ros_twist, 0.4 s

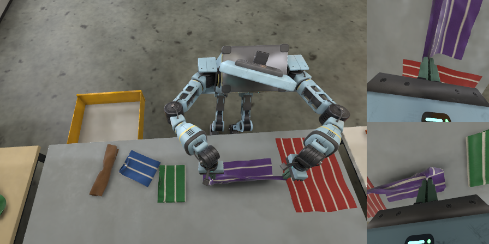R 655 -237 975, 20 15 -97, -2 -99 -15, 2. L 653 118 973, 20 -14 -97, -98 0 -20, 3. Base. Camera 863 -330 2000, -45 -5 -89, -1 100 -5

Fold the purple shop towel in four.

right_twist: {linear: {x: 0.039, y: -0.001, z: -0.030}, angular: {x: -0.02, y: -0.08, z: -0.01}}
right_gripper: {position: 0.000}
left_twist: {linear: {x: 0.036, y: 0.001, z: -0.029}, angular: {x: 0.03, y: -0.09, z: 0.01}}
left_gripper: {position: 0.005}
cmd_vel: {linear: {x: 0.000, y: 0.000}, angular: {z: 0.000}}
